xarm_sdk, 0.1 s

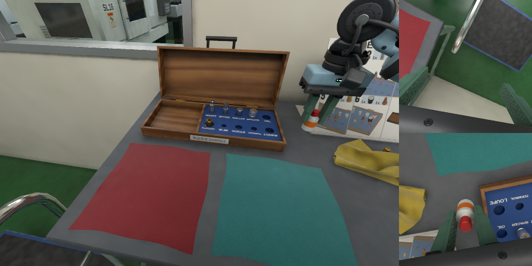R 564 -323 133, 2 -1 -100, 24 97 -1, 27. L 461 381 248, 0 0 -100, 0 100 0, 110. Base. Head -5 40. Camera 241 -7 373, 76 -7 -64, -9 -100 0
right.set_servo_cartesian([564.1, -323.1, 133.1, -179.6, 1.3, 165.9])
right.set_gripper_position(205)
left.set_servo_cartesian([461.0, 381.4, 248.3, 179.9, 0.0, 180.0])
left.set_gripper_position(850)
base.move(0.0, 0.0, 0.0)
head.move(-5.0, 40.0)

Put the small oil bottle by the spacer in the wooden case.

right.set_servo_cartesian([613.2, -311.4, 130.1, -179.8, 1.9, 166.3])
right.set_gripper_position(179)
left.set_servo_cartesian([461.0, 381.4, 248.7, 180.0, 0.0, 180.0])
base.move(0.2, -0.1, 0.0)
head.move(-4.8, 40.0)
